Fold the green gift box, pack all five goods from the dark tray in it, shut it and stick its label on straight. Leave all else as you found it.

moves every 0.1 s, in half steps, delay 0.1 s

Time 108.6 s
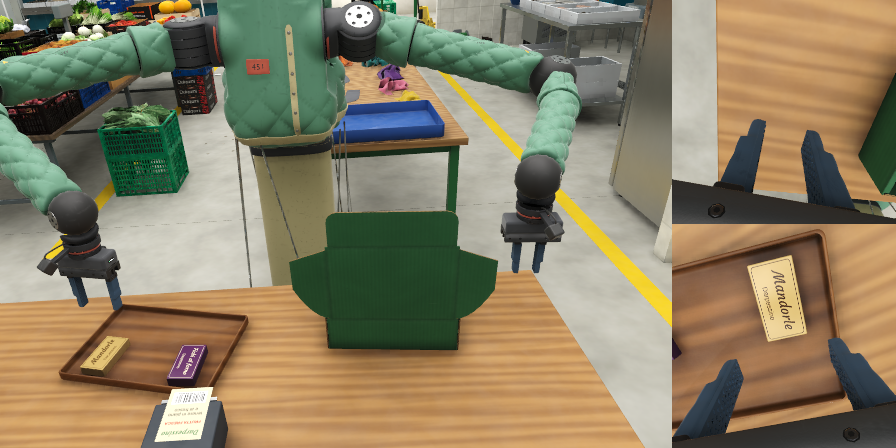C529 R360663473499600495402500522073e277564561 L589661481500600500400500509032e636587598

R490586465
R492588474500502500500e537536457
R496578488e533532464
R497558495e525534476
R497544501e518530485
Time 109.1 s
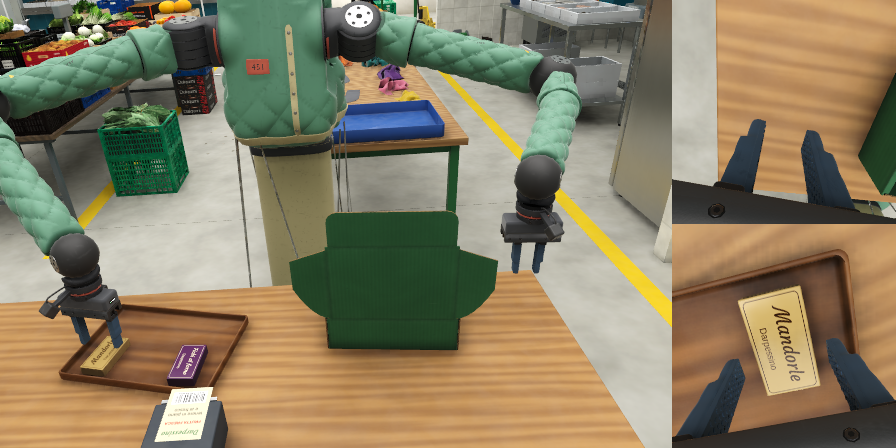C529 R359684465499600496403500522070e284572553 L589661481500600500400500509032e636587598

R499532504e518524483
R499516502
hold
hold
R497498501500500500497
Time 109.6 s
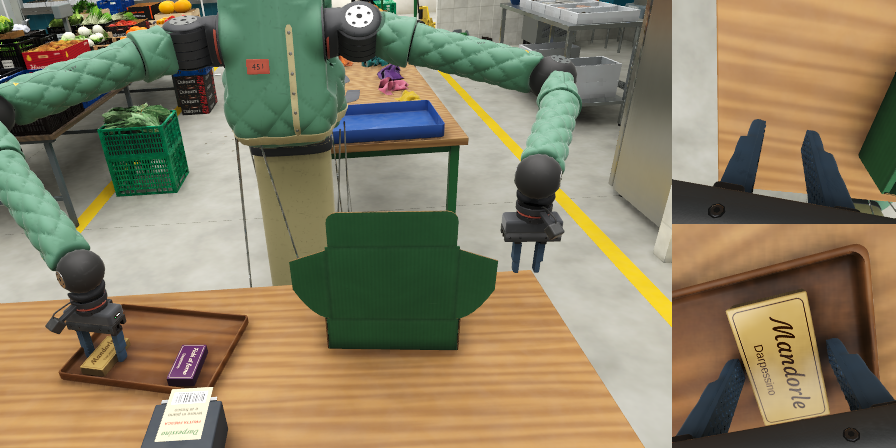C529 R359692465498600495403500522070e286576552 L589661481500600500400500509032e636587598

hold
R499498504
R499498504500500500497
hold
R497498501500500500497
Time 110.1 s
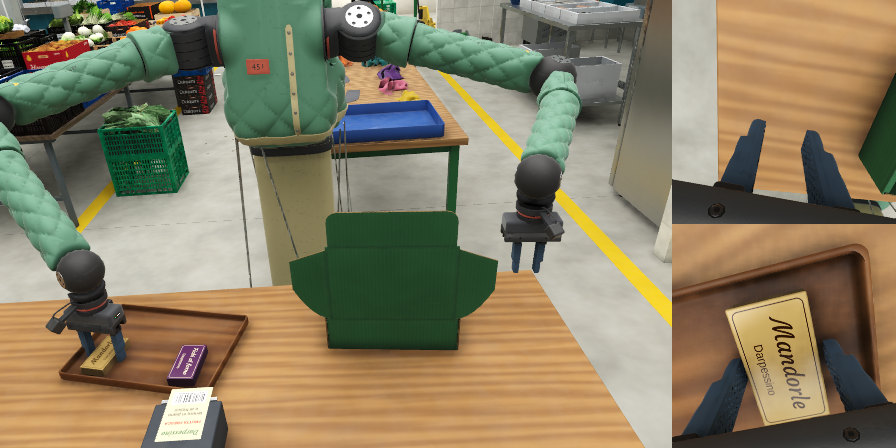C529 R359692465498600495403499522064e286576552 L589661481500600500400500509032e636587598

hold
R499498502498500499497
hold
R499498502500500500497
hold
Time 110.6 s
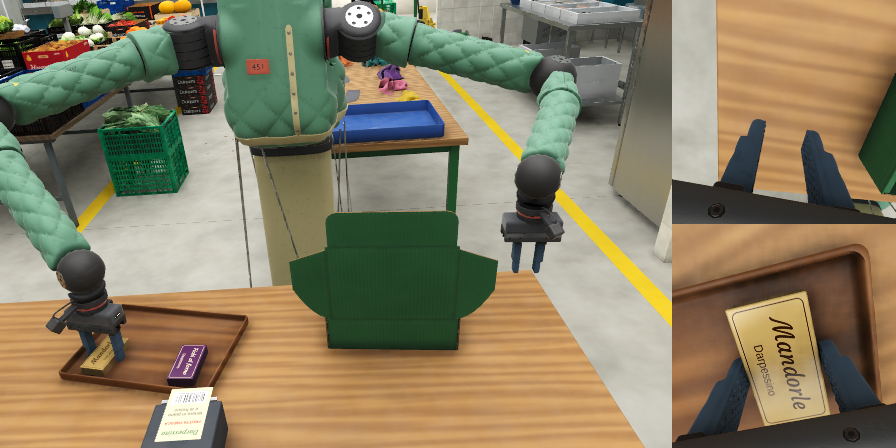C529 R359692465498600495403500522055e286576552 L589661481500600500400500509032e636587598

R497498501500500500497
hold
hold
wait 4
R499474504
R499446504
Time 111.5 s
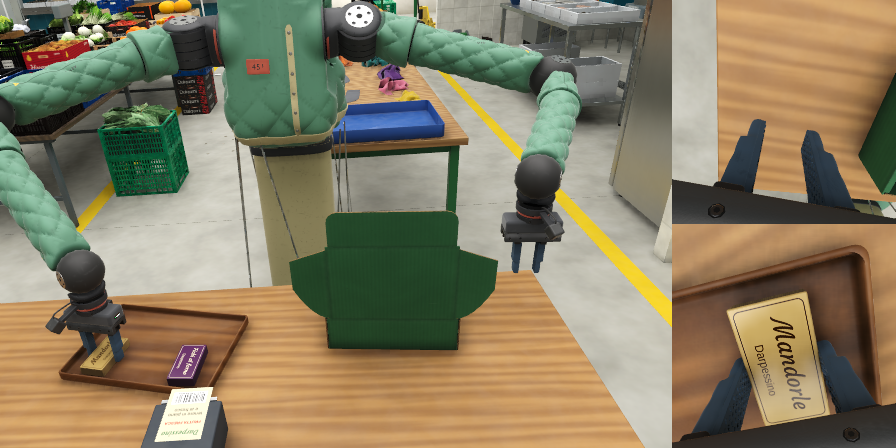C529 R359692465498600495403499522054e286576552 L589661481500600500400500509032e636587598

R499408502
R508382502e490456505
R535384509501498498500e500458494
R568406516e516472476
R600448522500498500500e539490452
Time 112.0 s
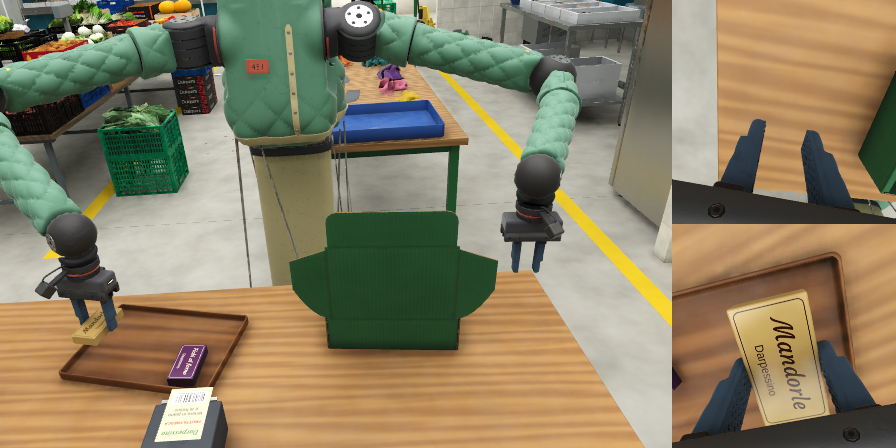C529 R360672465499600495403500522054e282566555 L589661481500600500400500509032e636587598

R621480523500496500500e558502433
R630496526e566508427
R630498526500498500500
R630496528500498500500
R628496527501496498500
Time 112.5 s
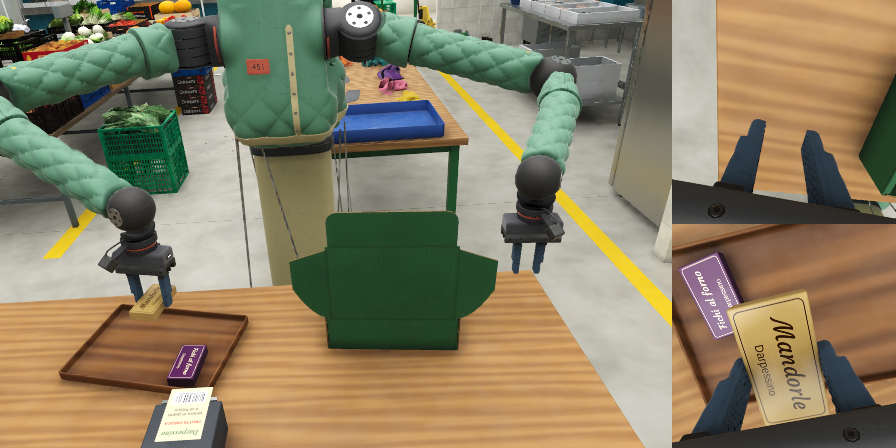C529 R390662471499600495402500520054e294565541 L589661481500600500400500509032e636587598

R630494526501496498500e591514427
R627496525e597512429
R627496525500498500500e600516434
R631496524500496500500e607522436
R631496524e615518439
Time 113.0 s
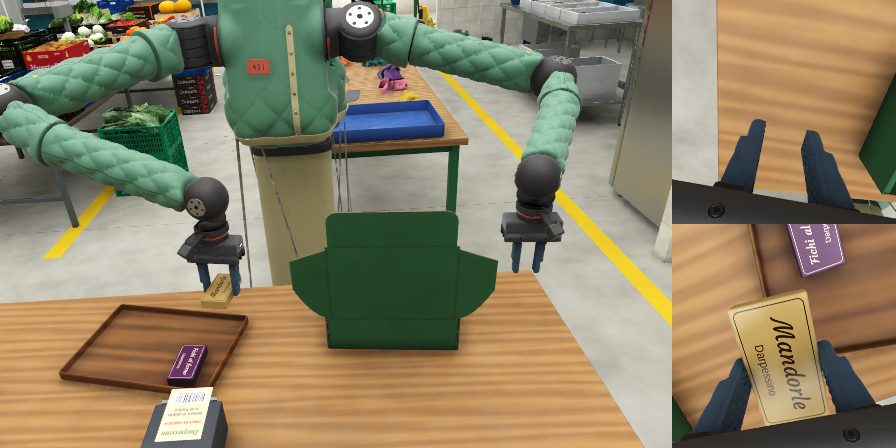C529 R429662478499600495401499517054e316568523 L589661481500600500400500509032e636587598

R630498526499496497500
R632496520499496497500
R631496511
R628496500500498500500
R629498492500496500500
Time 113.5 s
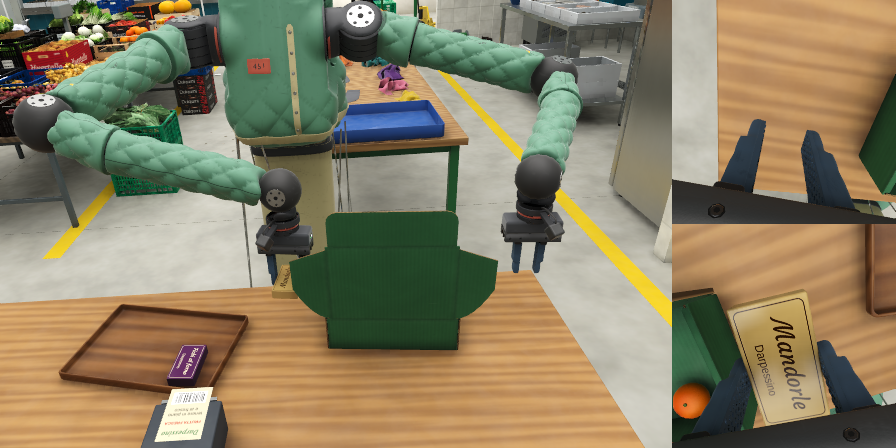C529 R461662483499600495401500514054e346572510 L589661481500600500400500509032e636586598

R628498487
R629498485499498497500
R627502485499498497500
R621514483498496499500
R599552488
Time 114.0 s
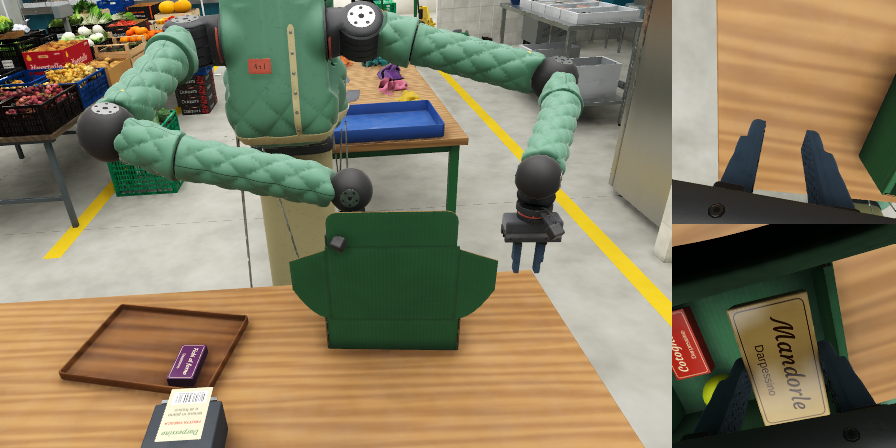C529 R500663479499600496401500512054e379576503 L589661481500600500400500509032e636586598

R566586492498498499500
R529598495499498497500
R505584497
R494568500
R495554503
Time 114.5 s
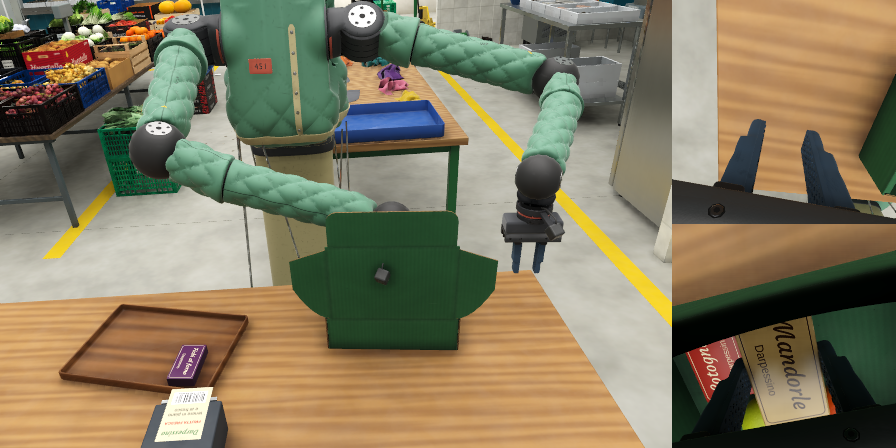C529 R517683476499600495400500510054e398588506 L589661481500600500400500509032e636586598

R497536501
R499524504
R497510501
hold
hold
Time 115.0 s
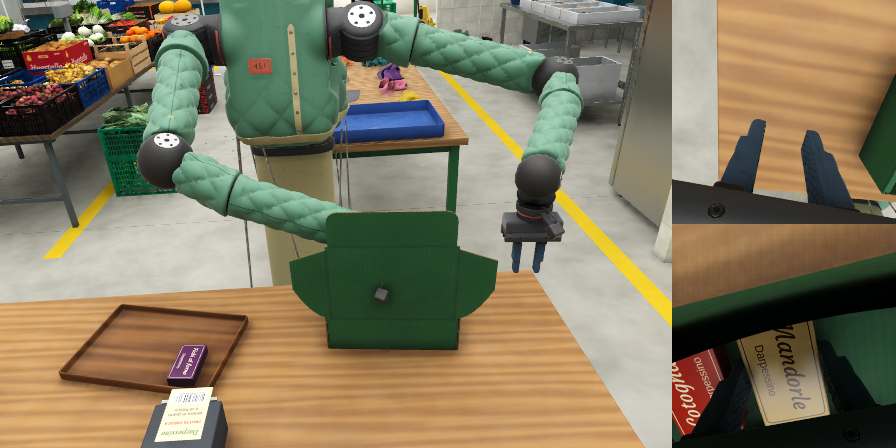C529 R516693477500600495400500510054e400594508 L589661481500600500400500509032e636586598

hold
hold
R499498502500500500512
R499496502
hold
hold
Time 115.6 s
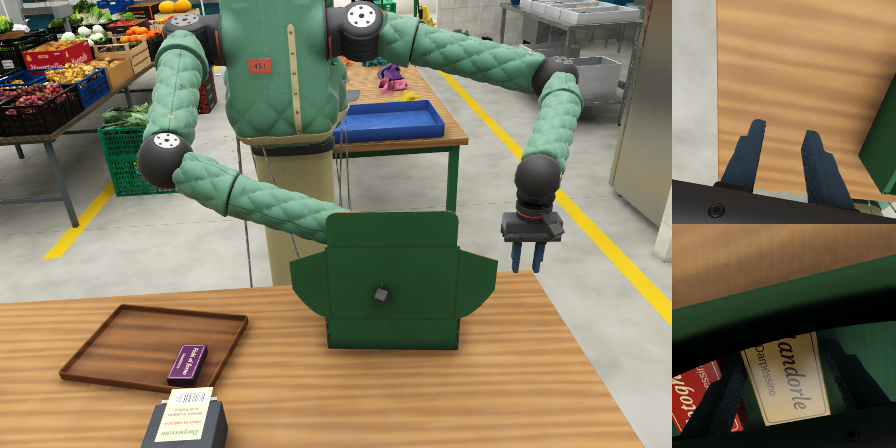C529 R516693476500600495400500510066e400594508 L589661481500600500400500509032e636586598

hold
R497494503
R497488503
R497466501
R497440501
R495408503
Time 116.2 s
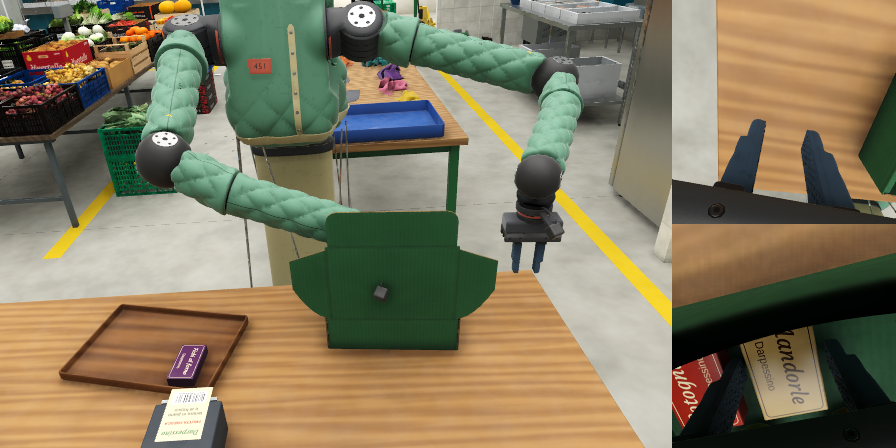C529 R516690476500600495400500510066e399592507 L589661481500600500400500509032e636586598

R484390505
R456394507
R427416512
R398448515
R385476517502500501503
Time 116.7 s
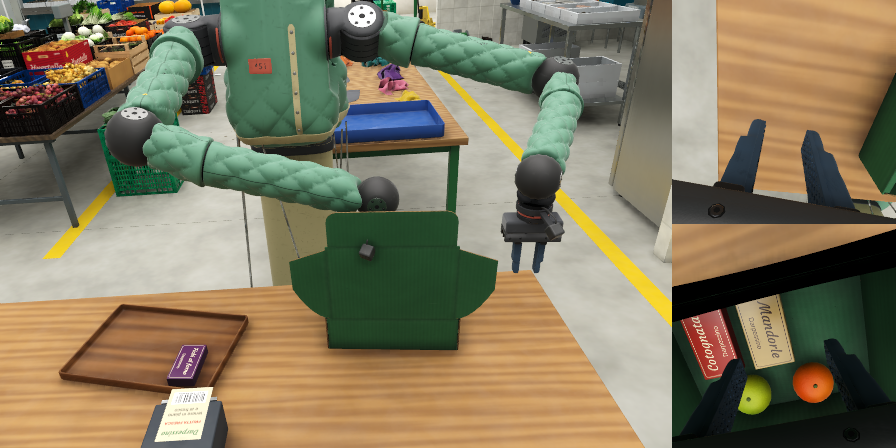C529 R510667477500600494400500510066e386578503 L589661481500600500400500509032e636586598

R376492518
R374498520e401490514
R380502520499498502500
R376500518499498502503
R376498518
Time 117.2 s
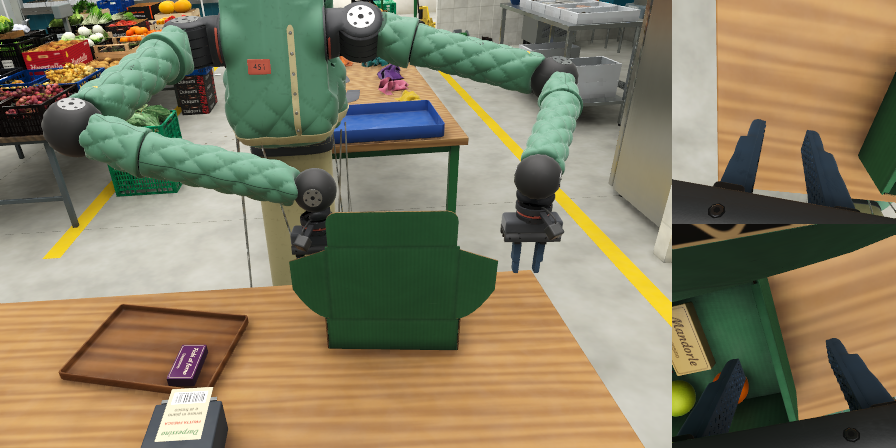C529 R479662481500600495400500509069e356572507 L589661481500600500400500509032e636587598

R375500514
R383502497
R385502477
R389500461
R390500449e439488533
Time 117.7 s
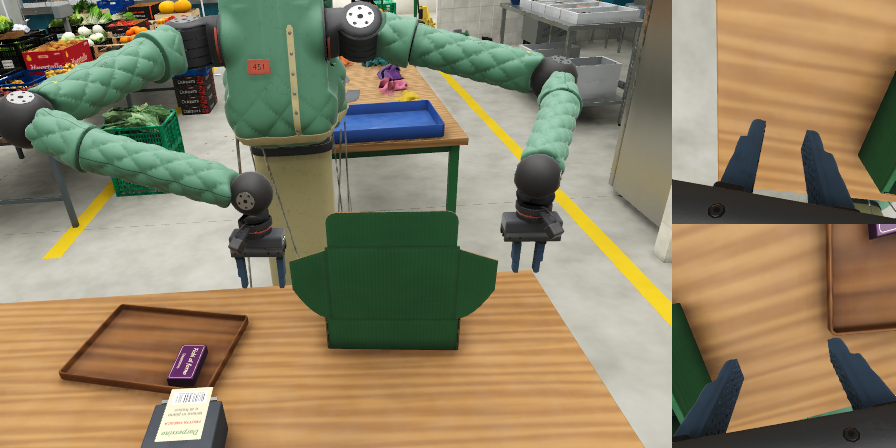C529 R444663482500600494400500509072e327570517 L589661481500600500400500509032e636587598

R392498444
R392498444500498500500
R390498443
R397496447
R439496469
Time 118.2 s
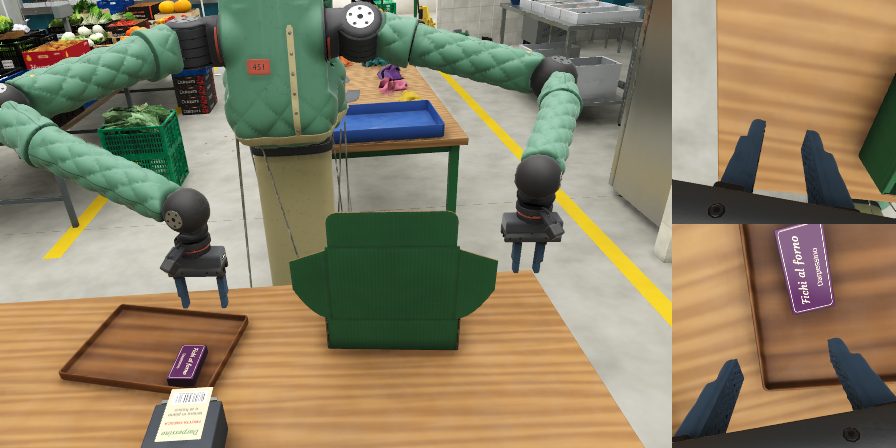C529 R415664467500600495400500508072e309567528 L589661481500600500400500509032e636587598

R478498491
R500498500
hold
hold
hold
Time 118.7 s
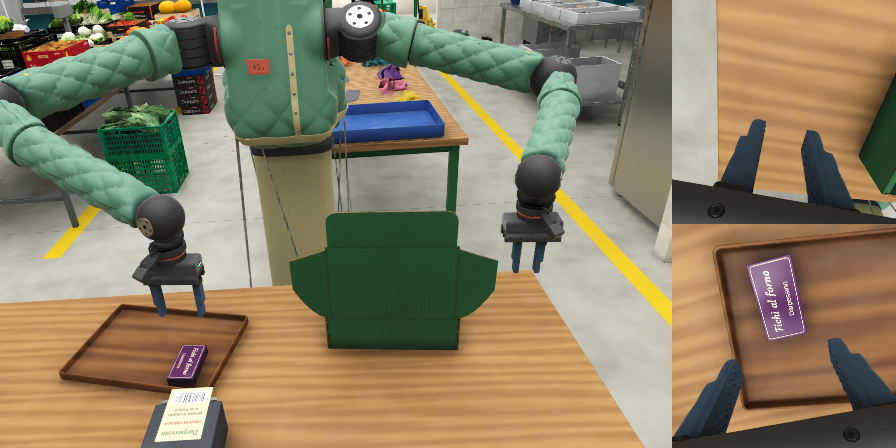C529 R407663462499600495400500508072e306567530 L589661481500600500400500509032e636587598

R495532484
R494566467500498500497e540538475
R497588465e544546474
R499584472e538546481
R498574487e532544485
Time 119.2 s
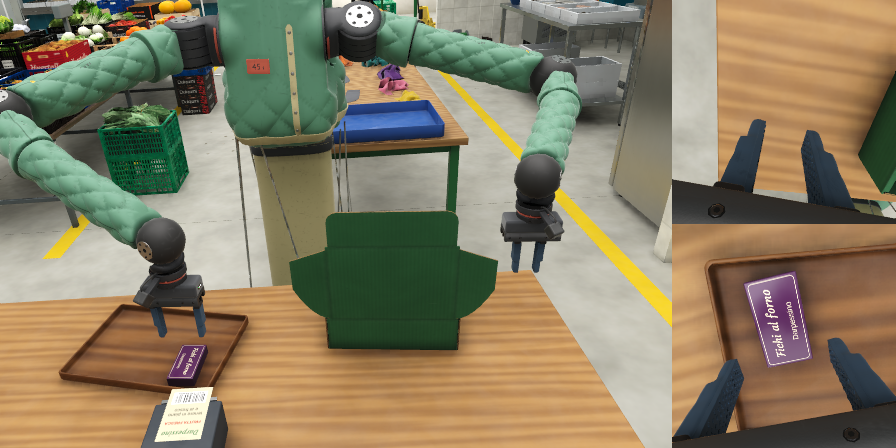C529 R406675457499600496400500507069e311572528 L589661481500600500400500509032e636587598

R497562497
R497546503
R497532503
R499516502
hold
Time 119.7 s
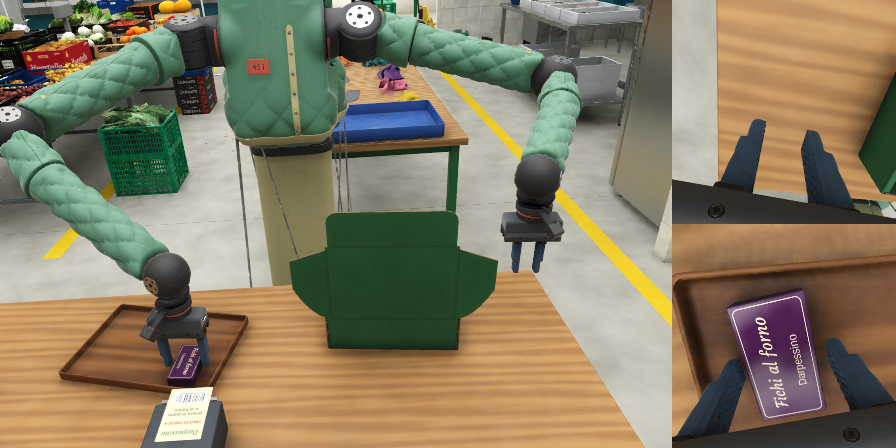C529 R406691455499600495400500507069e315580526 L589661481500600500400500509032e636587598

hold
R499498502498500499497
hold
hold
hold
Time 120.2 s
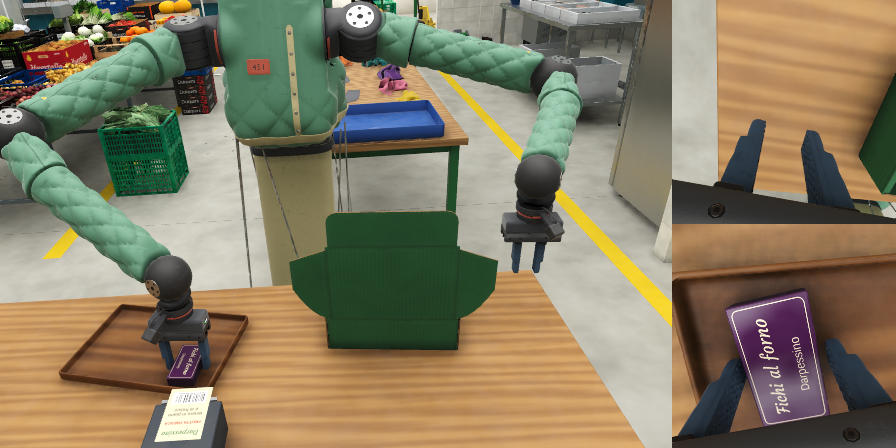C529 R407692455500600494400500507066e315581526 L589661481500600500400500509032e636587598

R497498501500500500497
hold
R499498502500500500497
hold
R497496503500500500497
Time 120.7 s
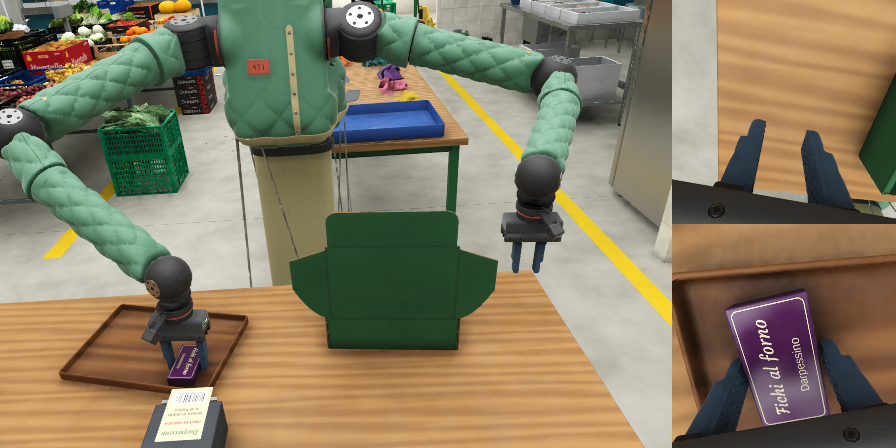C529 R407692455499600495400500507060e315581526 L589661481500600500400500509032e636587598

hold
R497496501500500500497
R499498502
R499498502500500500497
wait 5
R499474502
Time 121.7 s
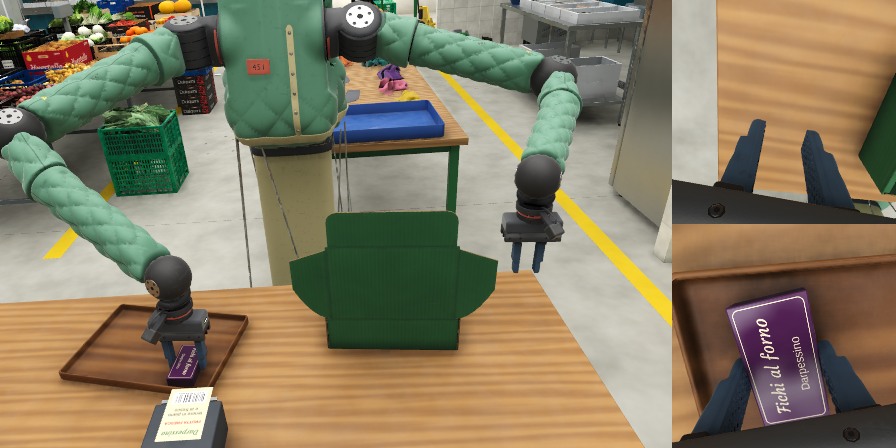C529 R406692455499600495400500507054e315581526 L589661481500600500400500509032e636587598

R499446502
R499408502
R504386508
R529382520e501448492
R557406538e524462478
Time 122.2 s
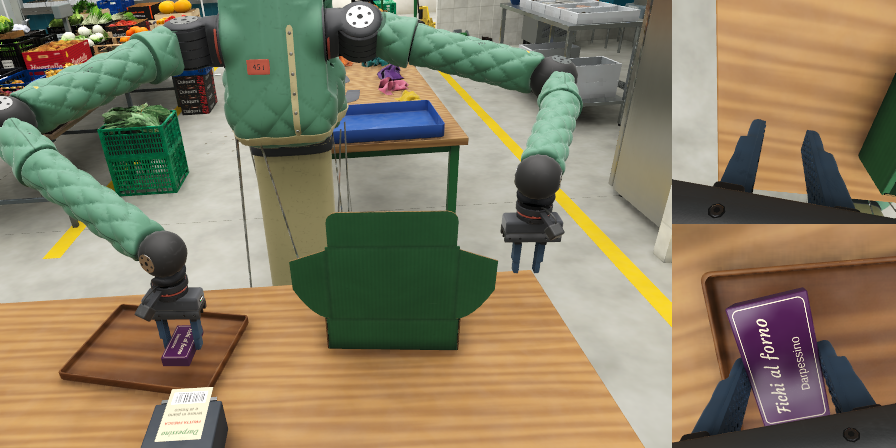C529 R407675455499600494400500507054e311573527 L589661481500600500400500509032e636587598

R586442553e544482468
R603476565e556502464
R608496567501502498500e566512461
R610498570
R610496568
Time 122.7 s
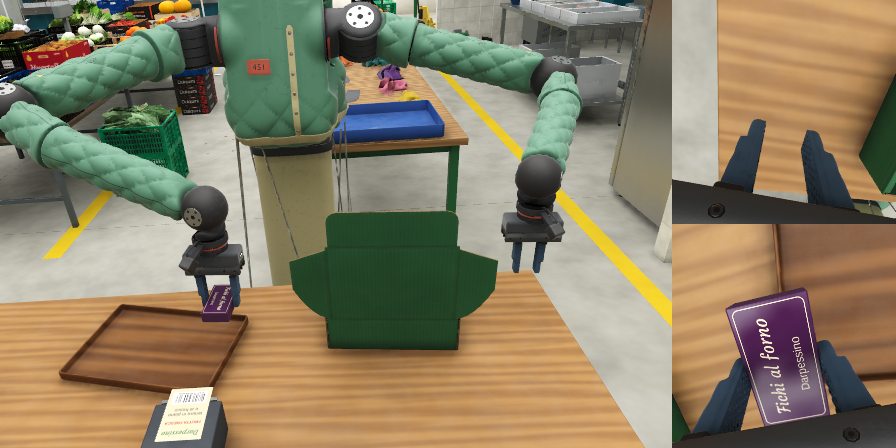C529 R430662469500600495400500507054e320567521 L589661481500600500400500509032e636587598

R610496561500500500500
R619496547
R623496528500502500500
R624498507
R626498495
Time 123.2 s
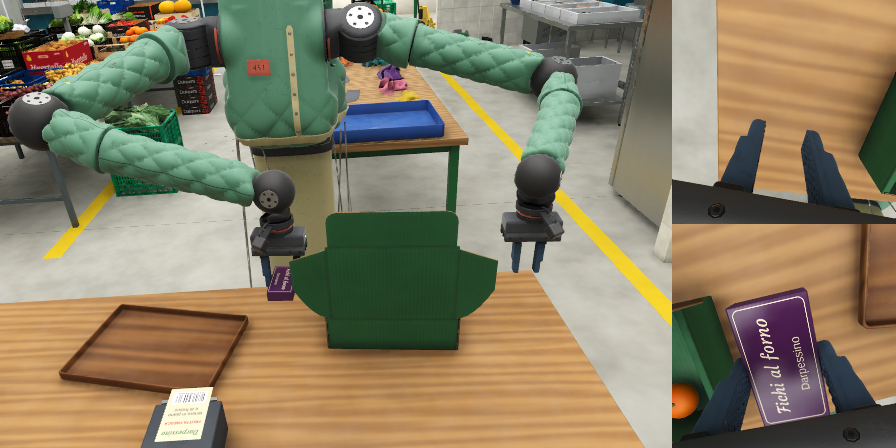C529 R462662482499600495400500508054e343571510 L589661481500600500400500509032e636587598

R621502489e627516472
R620514487
R592548488499502497500
R561584493
R528594497
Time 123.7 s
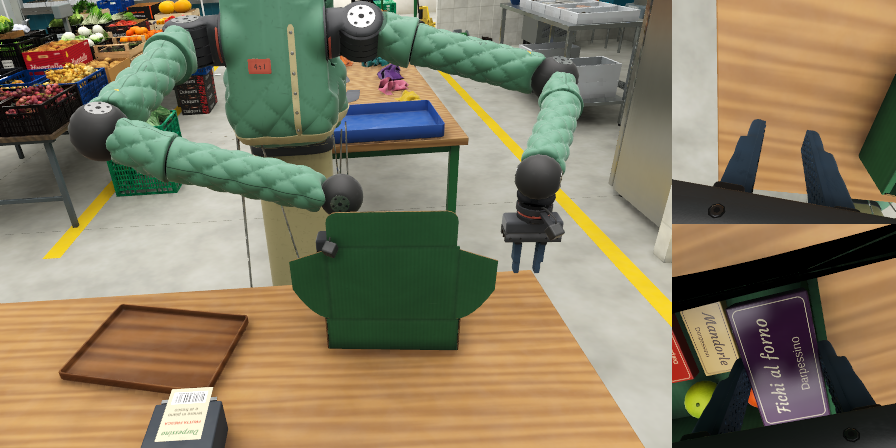C529 R494668479499600495400500509054e374577504 L589661481500600500400500509032e636587598

R504584499
R496568501
R495550503500500500500
R497538503
R497524503
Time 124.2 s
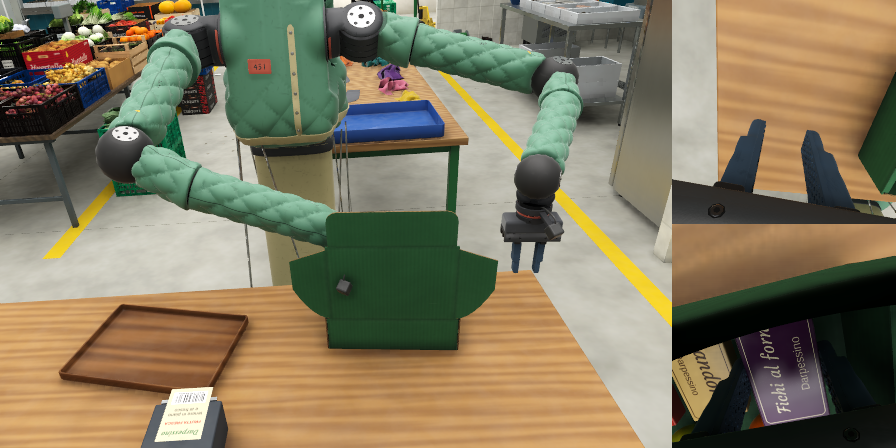C529 R498689478500600495400500510054e381589506 L589661481500600500400500509032e636586598

R497510501
hold
hold
R497496501500500500512
hold
hold
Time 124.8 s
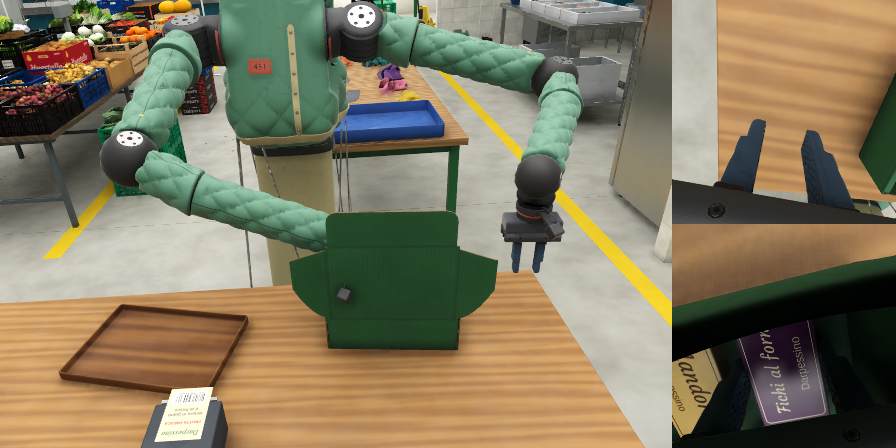C529 R498693478499600495400500510054e382591506 L589661481500600500400500509032e636587598

hold
hold
R499494502
R499486502
R499452504
R497416503
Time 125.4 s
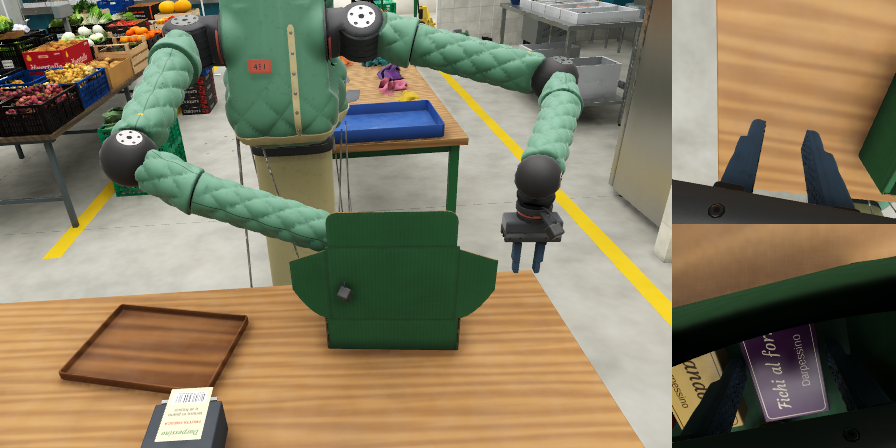C529 R498691478499600495400500510066e382591506 L589661481500600500400500509032e636587598

R496396505
R495400515
R499402529
R500410546
R498420563500500500500
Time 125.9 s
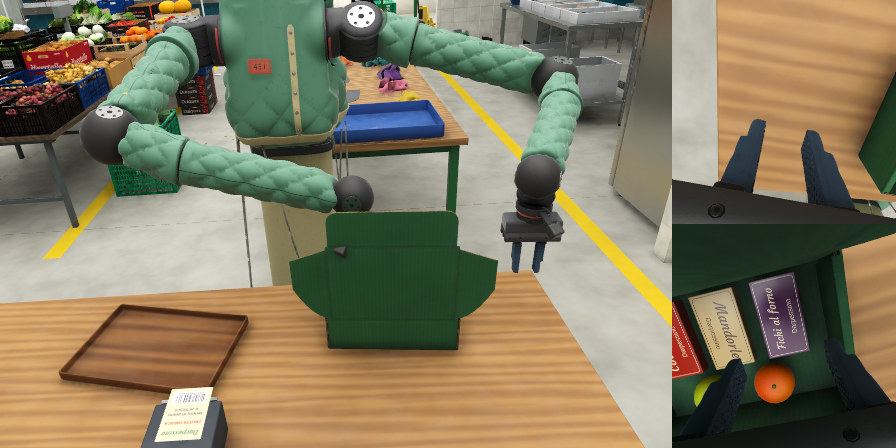C529 R497668481499600495400500510066e377577504 L589661481500600500400500509032e636587598

R497434575
R497444585
R497452585
R499470554
R498488520
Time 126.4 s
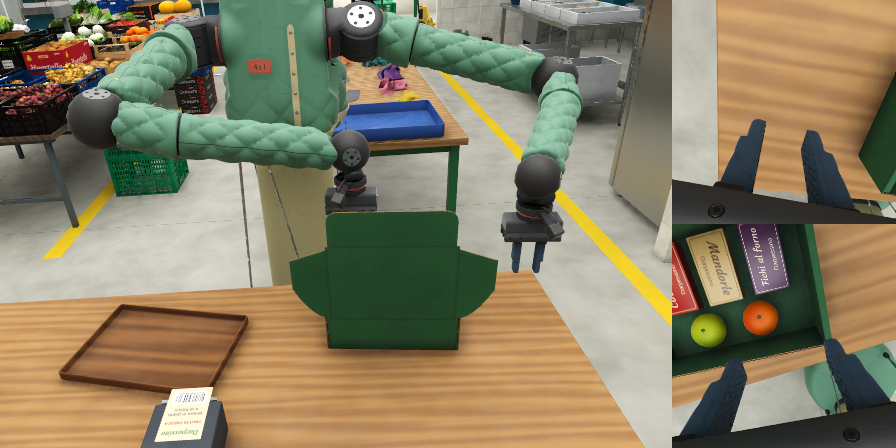C529 R497651501500600494400500510066e374569503 L589661481500600500400500509032e636587598

hold
hold
R469496486493530489500 L492482472489520513508
R438494471488562479500 L485468443477540526516
R421494464488572473500 L483462431470546528500
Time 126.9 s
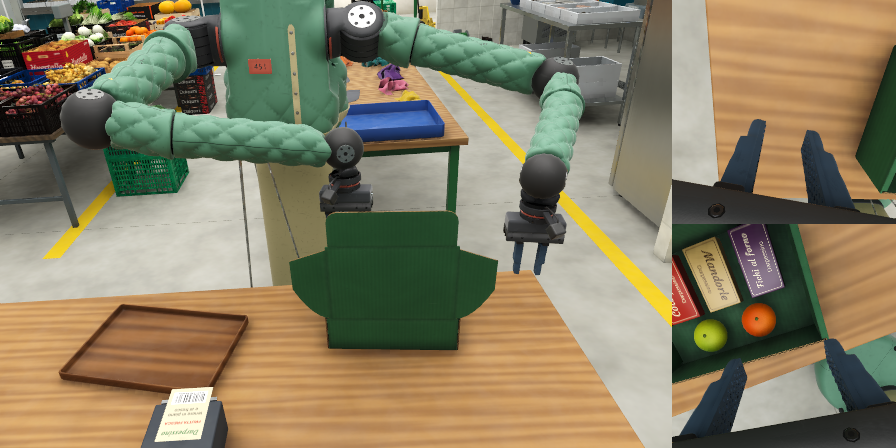C529 R493649501503600491403505525066e370569504 L588659477493600495402494520032e636587598

R421496464490572472500 L483462431468546527516
R421496464491576470500 L484462427464544526500
R428496464494574467500 L486464428460540525508
R430496462497572465500e405546545 L487464430459536522500
R427494459500572462500e407548552 L487462430456532519500
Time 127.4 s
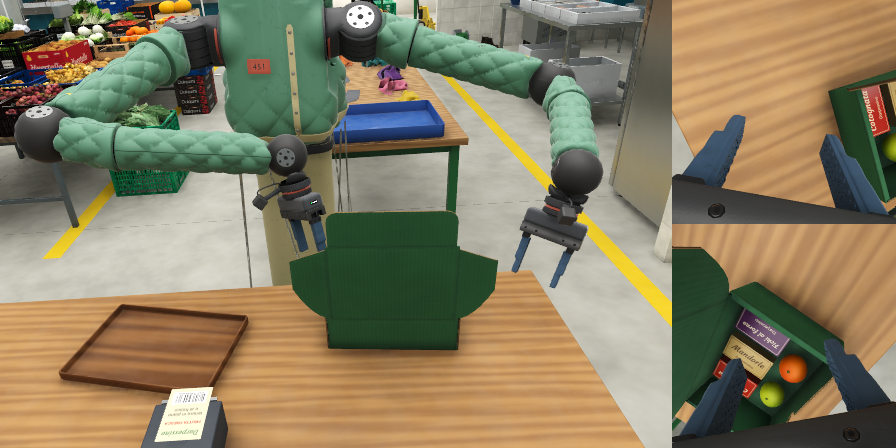C529 R473649491520595476446532578066e340578513 L584650457463589473421485560064e635590596

R428492455500572460500 L481466429455528515500
R430492450504572457500 L474476432456524513500
R438490444506570456500 L461502458472516508500
R443488435507570452500 L452524486489506503503e479530474
R452484429510568451500 L452522512
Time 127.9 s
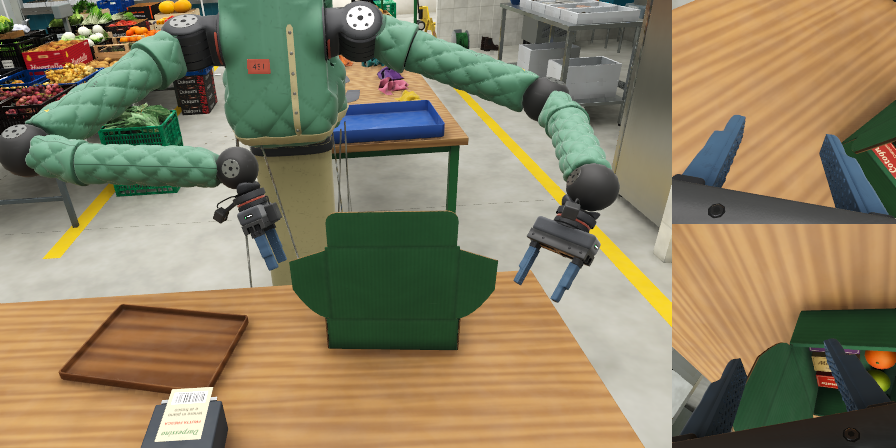C529 R456647477534585461519535592066e316591528 L577647442446572457437500578064e630598591

R459482427512566449500e474552540 L463508524
R467482426513564447500e487554534 L480500521
R474490424513560447500e501560528
R504514444509538467500e525552506
R531532468
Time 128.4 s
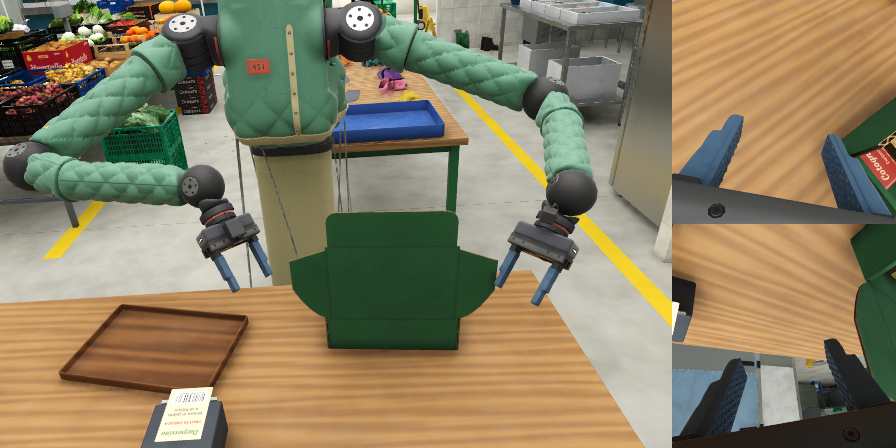C529 R447644457544573447576502565066e308606540 L571649445446572456437500577067e631599593

R544526495 L497498501
R540512513
R522500516498500499500
R505496510
hold
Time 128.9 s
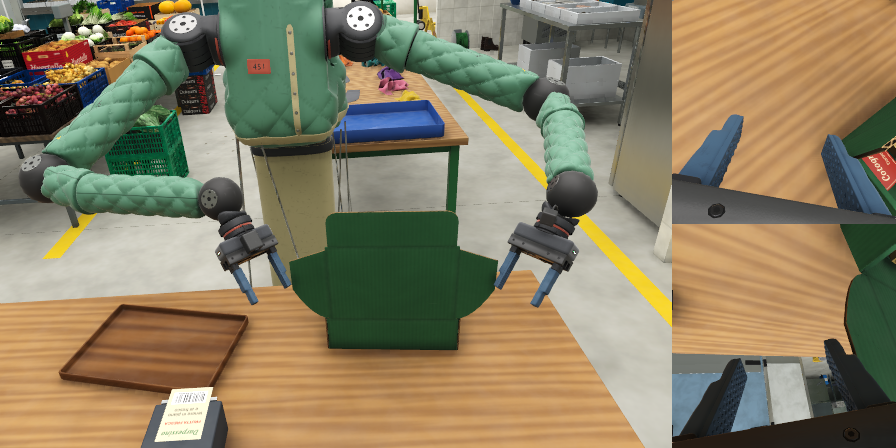C529 R456650456544572446577500563066e316613538 L571650444446572456437500577067e630599592

hold
hold
hold
L501496503
hold
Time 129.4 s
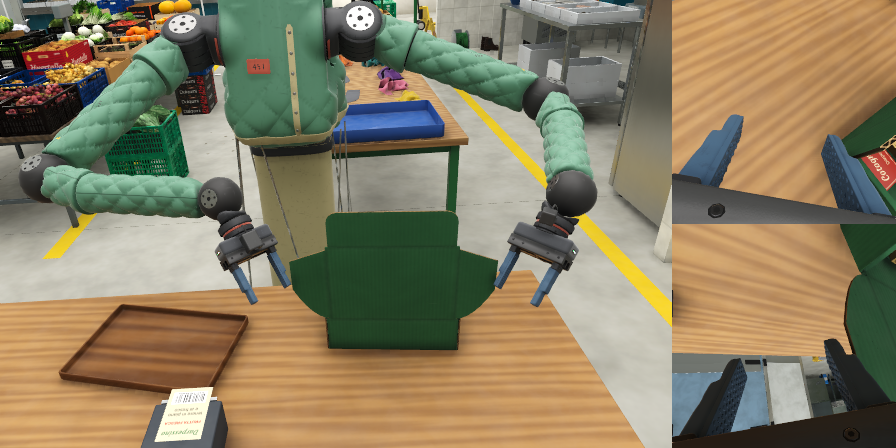C529 R456649456544572446577500563066e316613538 L571649445446572456437500577067e630599592

hold
hold
R508496520 L492496525500498500500
R519496538500498500500 L485496546
R520496547 L487494553
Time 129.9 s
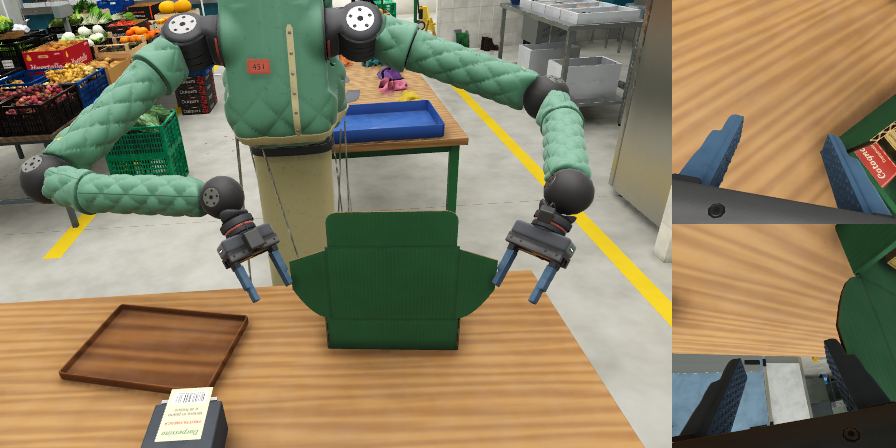C529 R457649458544572446577500564066e316613538 L571649448447572456436500577067e631598594

R520496547e515510494 L482494549
R527496545e521512492 L476496547
R535498541499496497500e527514490 L469496544501504503500
R544496527497474495500e518496485 L460494533499526504500
R554496516496448492500e510472476 L446494522498550508500
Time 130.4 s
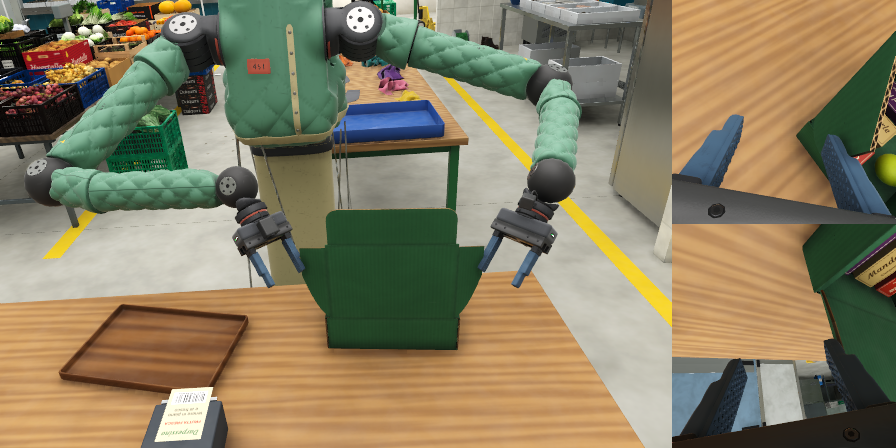C529 R464649469546572448574501567066e318615538 L566649460445572458439500579067e636593603

R556496502496436492500e514452465 L440494510497564510500
R556496495496434492500e523444457 L437496505497568510500
R553496492497440491500e536450455 L438496503498562512500
R551496493497448489500 L442494504499554510497
R547494497496458488500 L446494505499542510500
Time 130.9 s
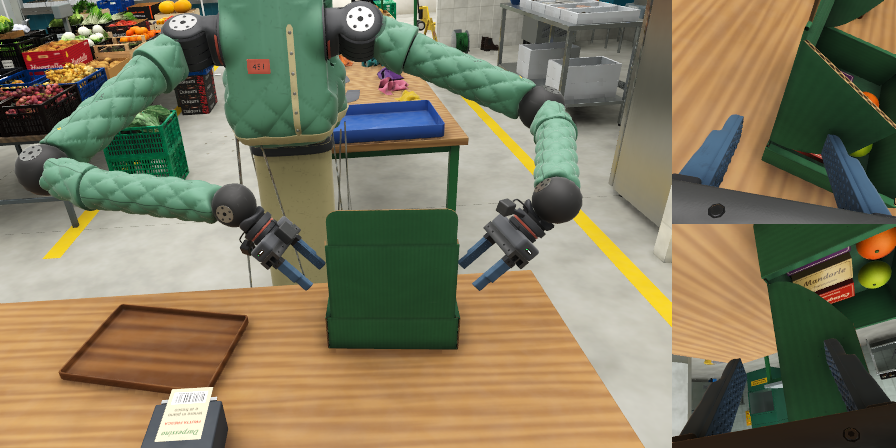C529 R479649468572566480527500596066e322604530 L552649462425566493490499600067e628604590

R540494500497472491484 L453496508499528510483
R531496502497486495500 L462496506500516506500
R526496498499496497464 L468494502499506502480
R523498495 L469494498
R521498492500500500465 L472496497500500500490
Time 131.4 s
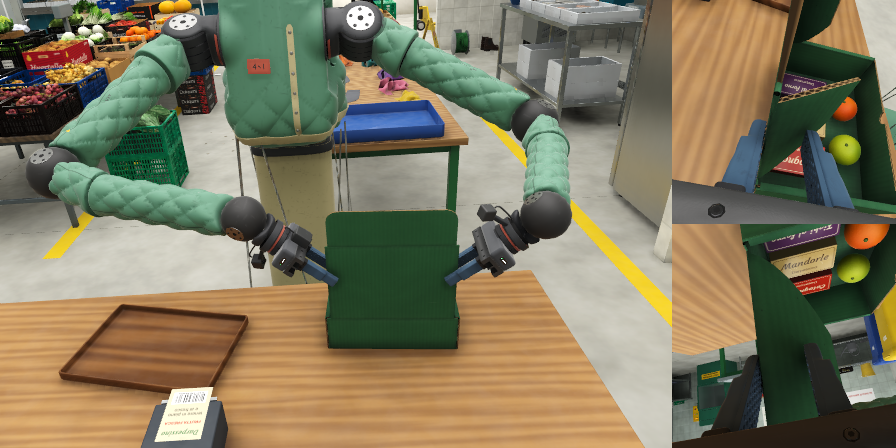C529 R488649467578562493509500600031e330604525 L542649463422562508509500600030e621610581

R517498493 L478496495500500500470
R510498495 L485498493
R506498496
L489498501
hold
